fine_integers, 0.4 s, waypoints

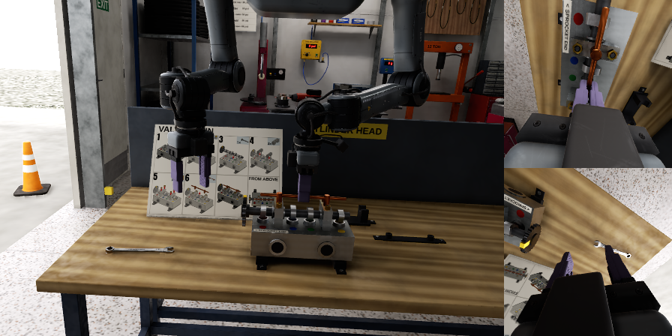R 279 -247 202, 0 0 -100, 65 -76 0, 60. L 206 23 160, 1 1 -100, -100 -1 -1, 7. Base. Camera 1116 -78 495, -96 -3 -28, -5 100 4
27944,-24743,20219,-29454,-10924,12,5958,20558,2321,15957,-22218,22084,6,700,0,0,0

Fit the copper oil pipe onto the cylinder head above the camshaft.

27932,-24781,20256,-29456,-10926,13,5958,20469,2321,15657,-22165,22224,103,2400,-7,2,0
